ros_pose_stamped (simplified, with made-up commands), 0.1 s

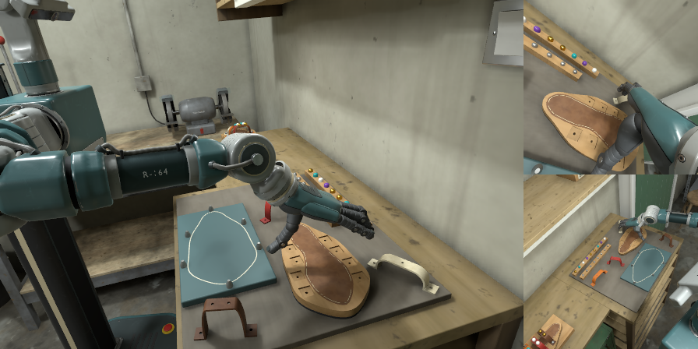R 642 -320 61, 5 0 -100, 98 17 5, 96, tips 15 -36 107, 21 130 107, 4 130 108, -13 130 104, -30 122 87. Base. Camera 559 -780 415, -1 91 -41, 100 -2 -8
pose: {position: {x: 0.6419, y: -0.3201, z: 0.0609}, orientation: {x: 0.644, y: 0.764, z: 0.015, w: 0.018}}
gripper: {position: 0.0960}
thumb: {thumb_x: 0.0145, thumb_y: -0.0359, thumb_z: 0.1068}
index: {index_x: 0.0211, index_y: 0.1296, index_z: 0.1072}
middle: {middle_x: 0.0038, middle_y: 0.1305, middle_z: 0.1081}
ring: {ring_x: -0.0127, ring_y: 0.1305, ring_z: 0.1044}
little: {little_x: -0.0300, little_y: 0.1224, little_z: 0.0865}
base: {forward: 0.0000, left: 0.0000, turn_left: 0.000}

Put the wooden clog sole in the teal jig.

pose: {position: {x: 0.6420, y: -0.3197, z: 0.0504}, orientation: {x: 0.644, y: 0.764, z: 0.015, w: 0.018}}
thumb: {thumb_x: 0.0155, thumb_y: -0.0310, thumb_z: 0.1117}
index: {index_x: 0.0211, index_y: 0.1239, index_z: 0.1124}
middle: {middle_x: 0.0038, middle_y: 0.1252, middle_z: 0.1133}
ring: {ring_x: -0.0127, ring_y: 0.1256, ring_z: 0.1093}
little: {little_x: -0.0286, little_y: 0.1182, little_z: 0.0907}
base: {forward: -0.0001, left: -0.0002, turn_left: 0.000}
